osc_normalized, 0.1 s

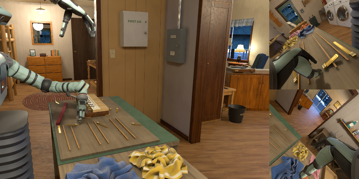R 380 -413 520, 0 0 -100, 100 0 0, 81, tips 13 -10 103, 18 89 104, 3 90 105. L 437 27 48, -22 -2 -97, -10 99 0, 12, tips 13 -22 104, 13 -56 105, 5 -36 62. Base. Camera 258 -1178 506, 39 89 -23, 92 -40 1

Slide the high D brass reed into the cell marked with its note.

[-0.002, 0.001, 0.001, 0.000, 0.000, 0.000, -1.00, 0.000, 0.000, 0.000, 0.000, 0.000, 0.000, 0.000, 0.000, 0.000, -0.029, -0.001, -0.032, 0.000, 0.000, 0.000, 0.78, 0.000, -0.024, -0.007, 0.000, 0.027, -0.007, 0.006, 0.000, -0.008, 0.000, 0.000, 0.000]
